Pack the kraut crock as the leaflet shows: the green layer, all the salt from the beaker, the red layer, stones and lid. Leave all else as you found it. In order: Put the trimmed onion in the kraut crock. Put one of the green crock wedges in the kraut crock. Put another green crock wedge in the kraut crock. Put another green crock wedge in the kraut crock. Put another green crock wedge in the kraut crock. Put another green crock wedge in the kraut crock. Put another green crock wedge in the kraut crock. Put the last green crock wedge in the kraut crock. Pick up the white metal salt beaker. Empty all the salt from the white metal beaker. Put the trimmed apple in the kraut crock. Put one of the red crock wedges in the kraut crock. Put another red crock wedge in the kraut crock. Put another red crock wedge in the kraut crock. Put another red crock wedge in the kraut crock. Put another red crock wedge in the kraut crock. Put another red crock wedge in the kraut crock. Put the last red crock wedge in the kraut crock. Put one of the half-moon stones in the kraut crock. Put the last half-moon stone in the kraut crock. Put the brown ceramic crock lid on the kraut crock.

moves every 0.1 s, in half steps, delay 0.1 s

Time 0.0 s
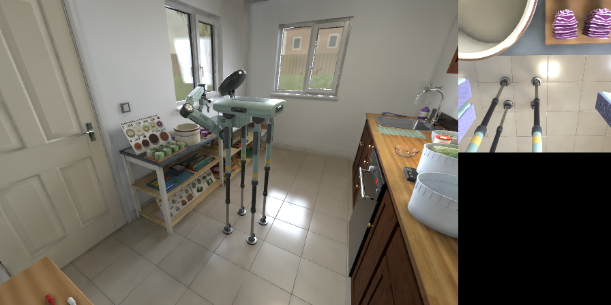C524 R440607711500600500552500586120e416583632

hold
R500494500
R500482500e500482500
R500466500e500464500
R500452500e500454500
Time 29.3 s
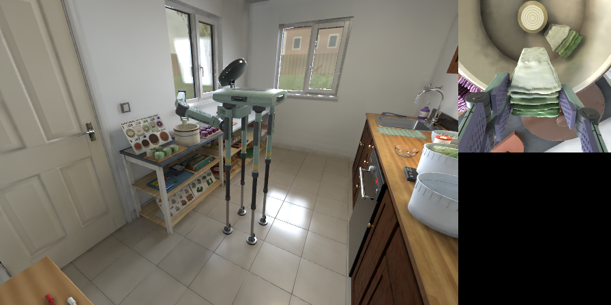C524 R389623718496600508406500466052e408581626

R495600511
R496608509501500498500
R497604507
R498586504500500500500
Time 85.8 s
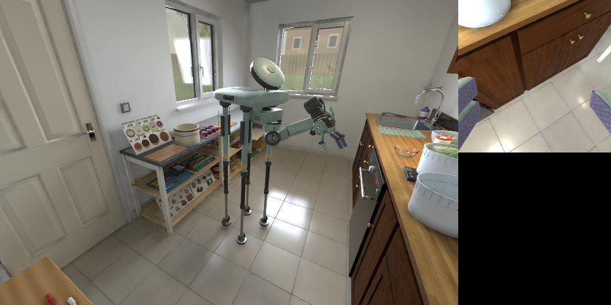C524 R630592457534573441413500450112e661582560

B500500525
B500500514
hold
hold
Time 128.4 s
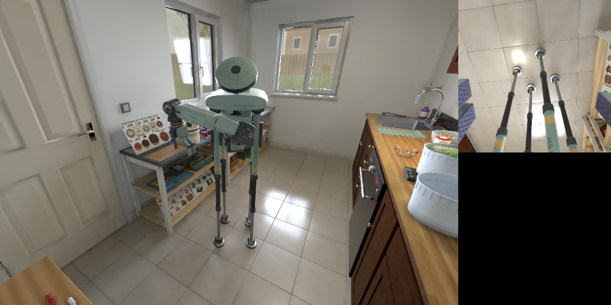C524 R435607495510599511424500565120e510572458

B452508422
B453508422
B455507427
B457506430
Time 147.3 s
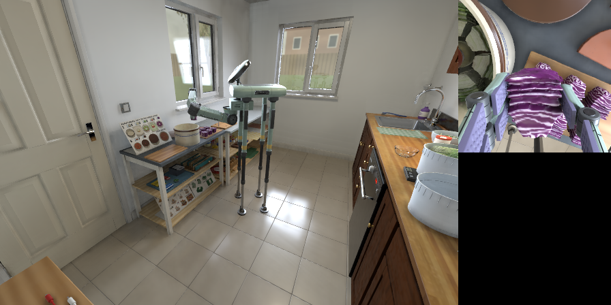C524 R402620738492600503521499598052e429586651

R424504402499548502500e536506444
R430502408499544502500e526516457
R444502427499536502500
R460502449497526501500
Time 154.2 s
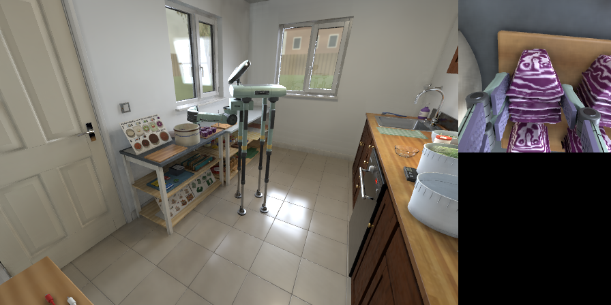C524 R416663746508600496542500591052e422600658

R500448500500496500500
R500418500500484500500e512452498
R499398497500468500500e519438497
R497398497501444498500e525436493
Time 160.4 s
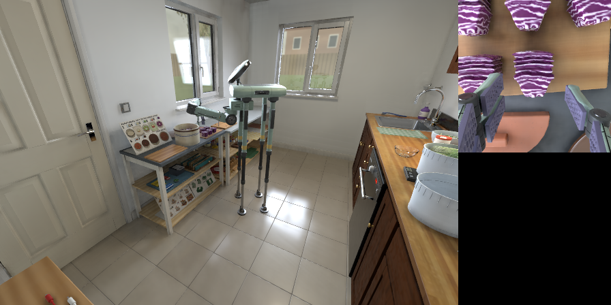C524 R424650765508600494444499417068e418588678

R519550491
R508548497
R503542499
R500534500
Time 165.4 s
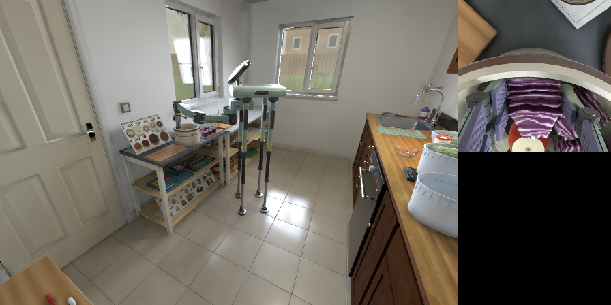C524 R376647699492600498476500597052e440599632

R500522500
hold
hold
R500502500500500500510
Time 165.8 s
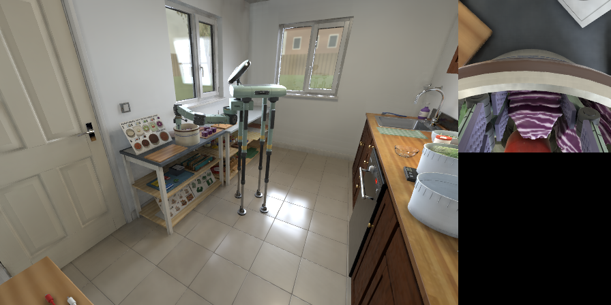C524 R376651699491600498476500597052e440600632

R500502500500500500507
hold
hold
R502488501
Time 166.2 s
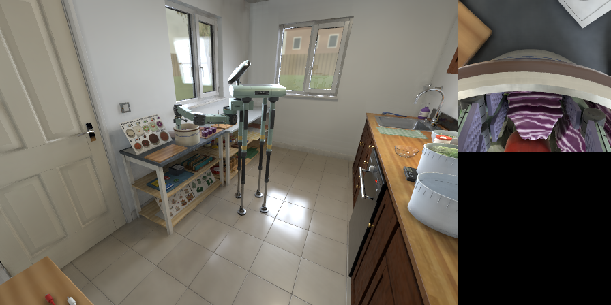C524 R376651699491600498476500597059e440600632

R502466501
R504438500
R508412501
R527404509500504500500
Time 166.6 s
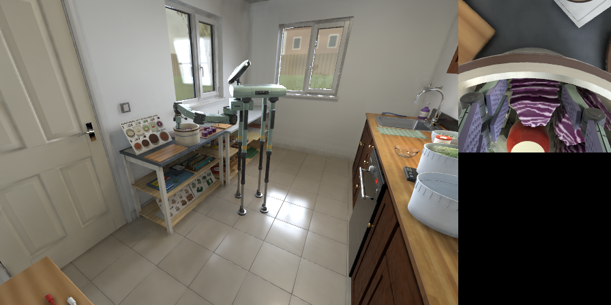C524 R377642699491600498476500597059e441594633

R551414523500510500500
R577438538498518499500
R596474550499524497500
R608496559501530498500
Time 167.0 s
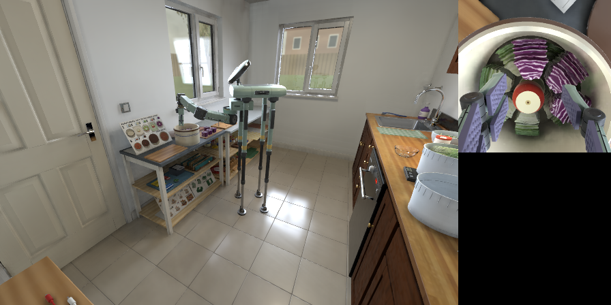C524 R389626704490600498485500599059e444587633

R611504561501532498500
R611504561501530498500
R611504561501530498500
R609510560501532498500
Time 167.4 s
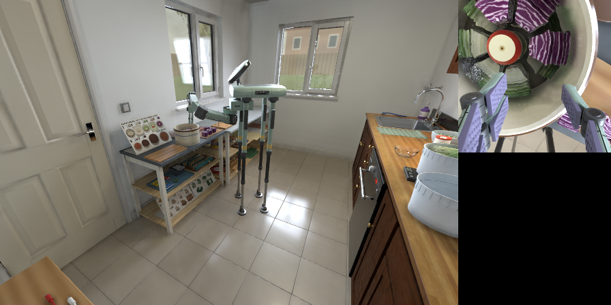C524 R413626717490600500507500600059e444586633

R608520559500532496500
R595544552498530488500
R579572543495530476500
R556580527494526474500
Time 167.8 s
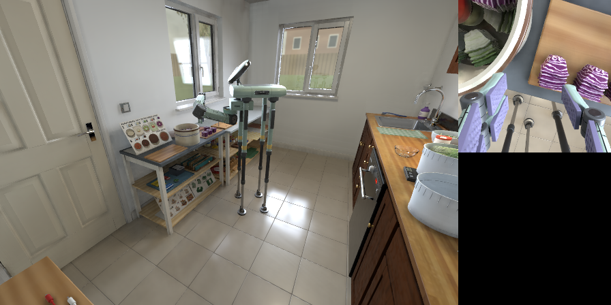C524 R434633729495600500530501595059e436587641

R536566517494520478500
R520540510496512488500
hold
R502502501
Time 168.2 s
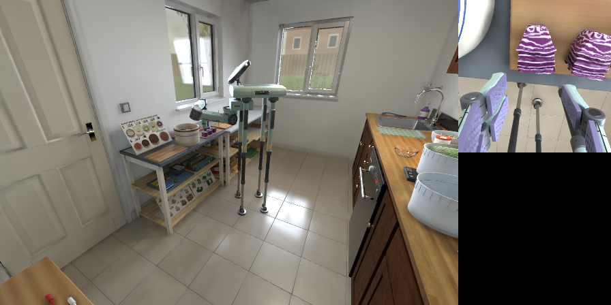C524 R441645732508600496542500591059e431592645

R500500500501500498500
hold
hold
R492514503500500500509
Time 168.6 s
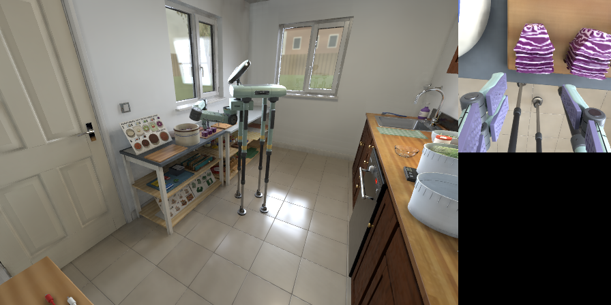C524 R441645732509600496542500591059e431593645

R484530507e494508504
R478544511
R478550511
R487550505
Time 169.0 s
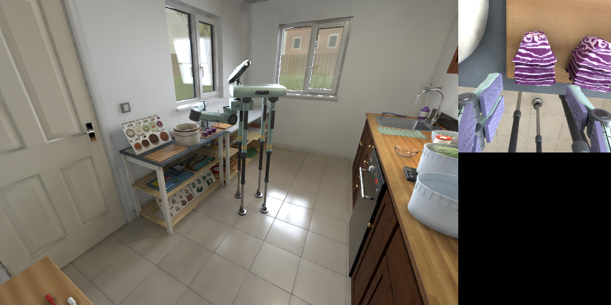C524 R438652734509600496542500591068e429596646

R495546502
R500542500
R500534500
R500518500
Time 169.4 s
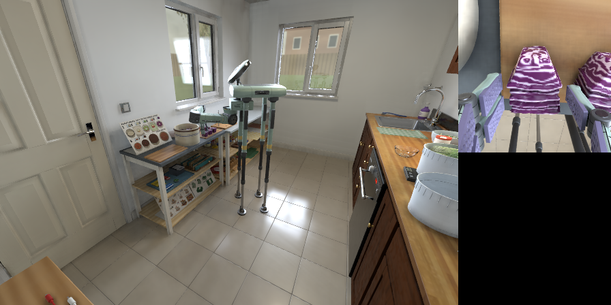C524 R436662734509600496542500591068e428601646

hold
hold
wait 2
R500500500500500500472
hold
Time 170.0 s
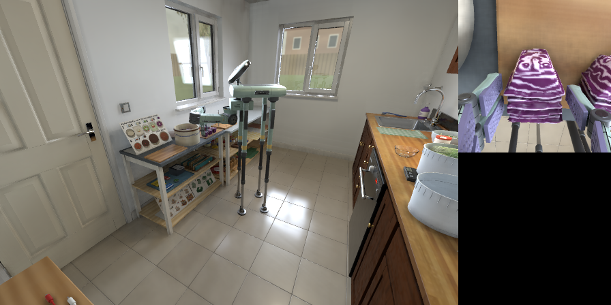C524 R436663734509600496542500591068e428601646

hold
hold
hold
hold
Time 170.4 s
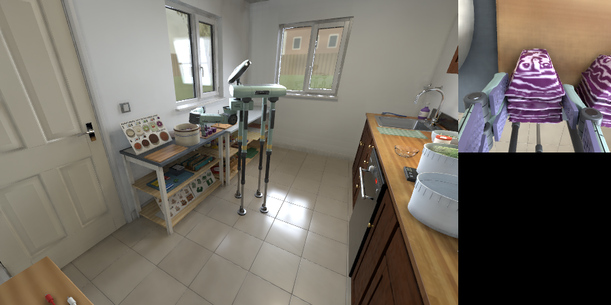C524 R436663734509600496542500591054e428601646

hold
hold
R500490500
R500470500
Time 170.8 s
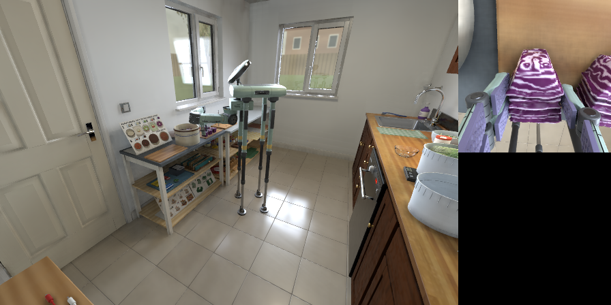C524 R436663734509600496542500591052e428601646

R498442499500496500500
R498412499500492500500
R493394495500478500500
R489388491500456500500
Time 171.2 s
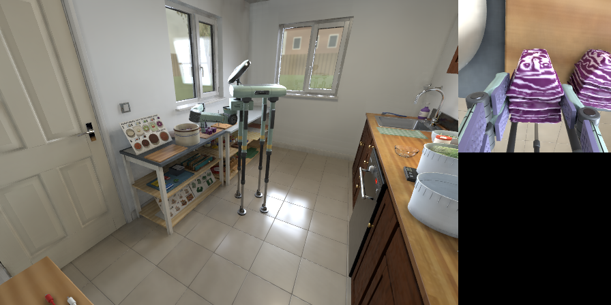C524 R436648734509600497538500593052e431592645

R481388483500442500500
R472394478498438499500e547430480
R456412465498436499500
R435446447500436500500
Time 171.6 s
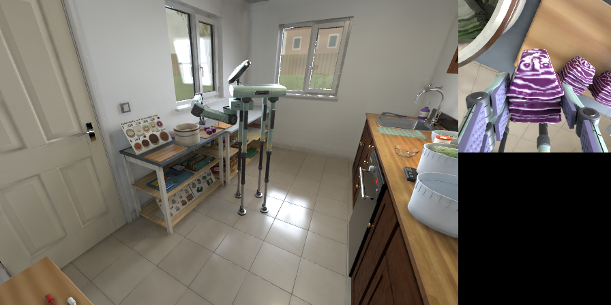C524 R431625730509600500496500600052e440579641

R420476437500438500500
R416494435500442500500
R428500444499452502500
R447502456499464502500
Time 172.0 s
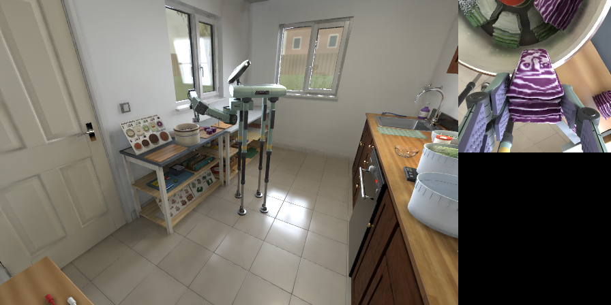C524 R414620717509600505453500588052e448578634

R469502474497478501500
R487502490
hold
hold
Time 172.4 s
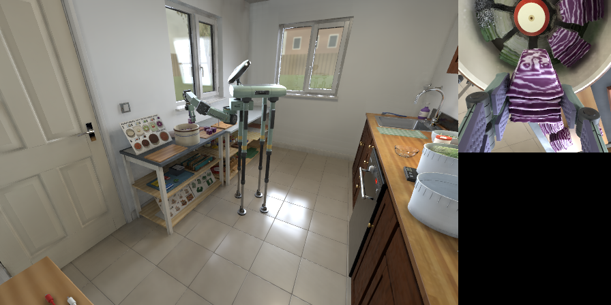C524 R409620713508600505442500581052e449578633

hold
R505522504e502504496
R508550508e499514493
R510584508e494530489
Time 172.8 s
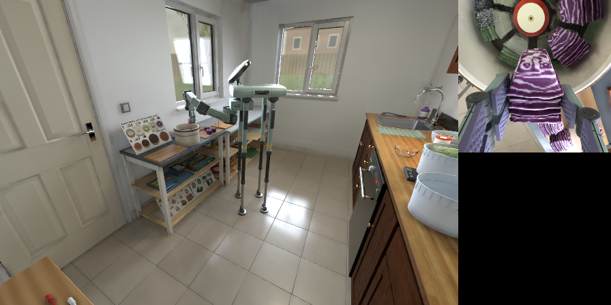C524 R409624713507600505442500581052e449579633

R511600509502500501500e491540485
R508594508e492538488
R503574503
R502554501
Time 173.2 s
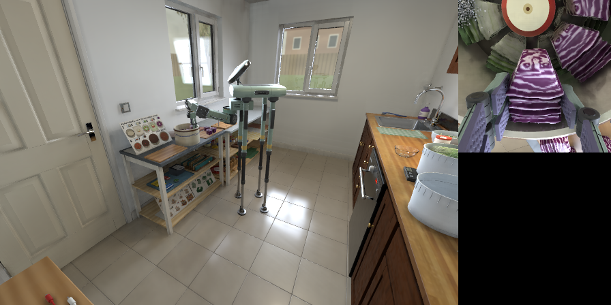C524 R411643715507600505442500581052e447587630

R502542501
R501522498
hold
hold
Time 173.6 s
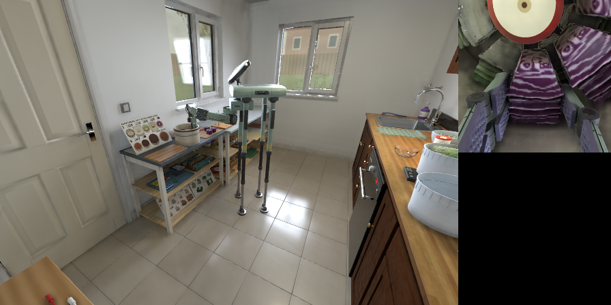C524 R411651715507600505442500581052e446589630

hold
R500500500500500500510
R500500500500500500507
hold
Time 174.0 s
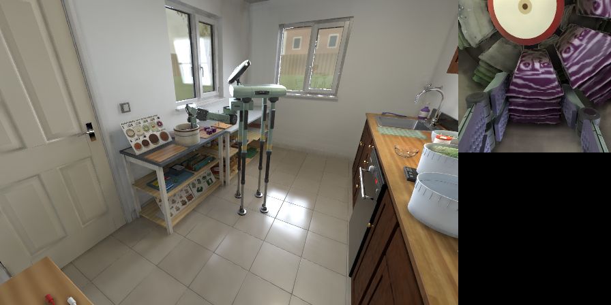C524 R411651715507600505442500581057e446589630

hold
R500496500
R500480500
R498456499
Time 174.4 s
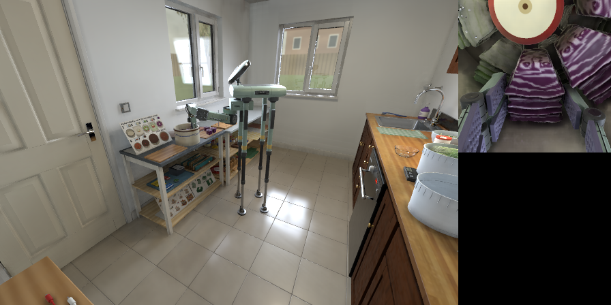C524 R411649714507600505442500581059e446589630

R494430498
R493410495500498500500
R504408510500486500500
R517418533499470497500e490470524
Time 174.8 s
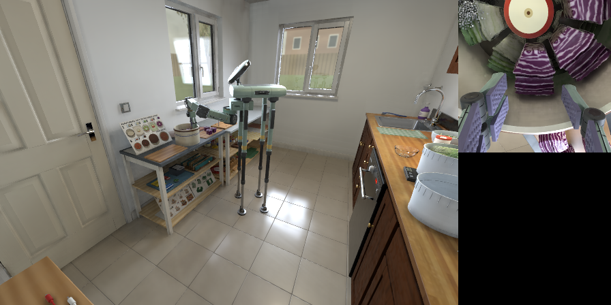C524 R411632715506600506438499579059e449581631

R534452559499448497500e469496528
R547490575500430500500e462508530
R556506584500420500500e461504538
R557510586500418500500e457500547
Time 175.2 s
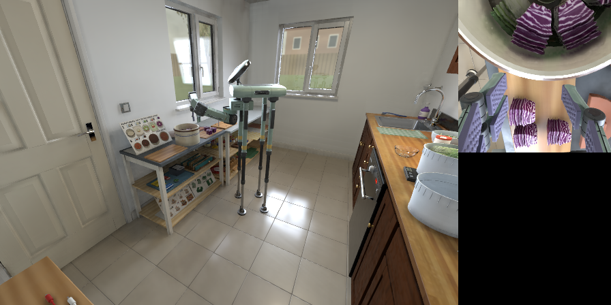C524 R420626729503600508409500542059e441580639

R556518586496416498500e444506563
R555526583494418500500e439504579
R553534580492420499500e441504590
R557540582490418498500e442504604
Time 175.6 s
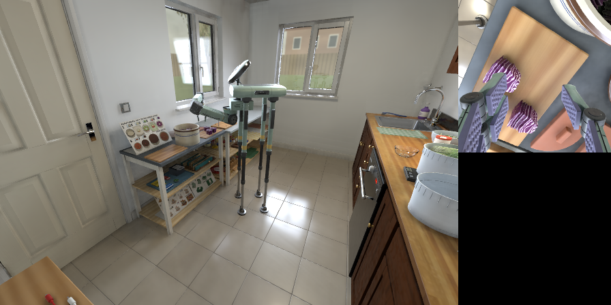C524 R432631747499600504402500482059e429581655

R556540579489418495500e446512610
R554540579492418494500e455514609
R551538577492422492500e464522604
R549536574494426493500e476512594
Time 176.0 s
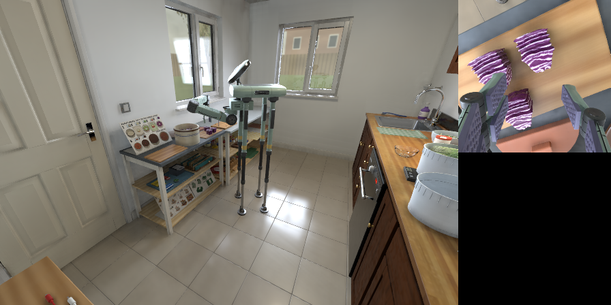C524 R444640764503600496428500430059e419583679

R539528557496442494500e490502567
R528518537498460495500e491508542
R514510519502480496500e493514517
Re497508501
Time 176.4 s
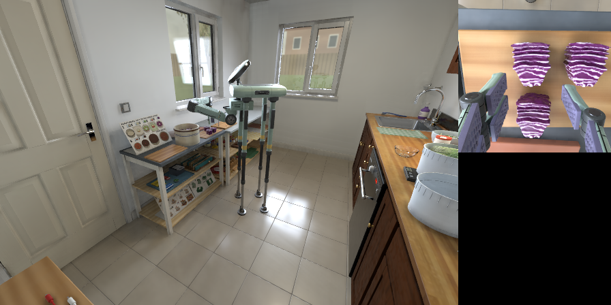C524 R450645773508600495453500412059e417585690

hold
R500498500500500500500
R501502498500500500509
R511514494
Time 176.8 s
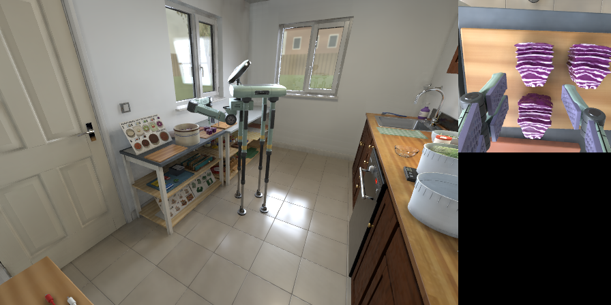C524 R450645773508600496453500411059e417585690

R522526489
R529540486
R529548486
R519550491
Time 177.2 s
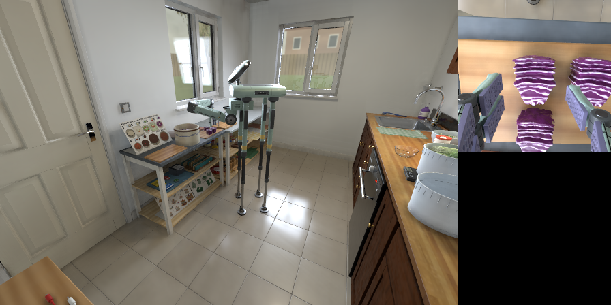C524 R456653771508600496453500412068e417587689

R508548497
R501542498
R500536500
R500520500
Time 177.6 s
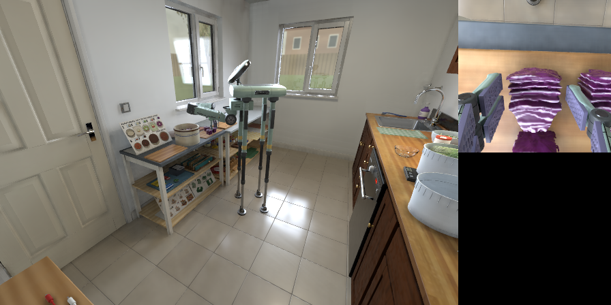C524 R456662770508600496453500412068e416591690

hold
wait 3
R500500500500500500472
hold
hold
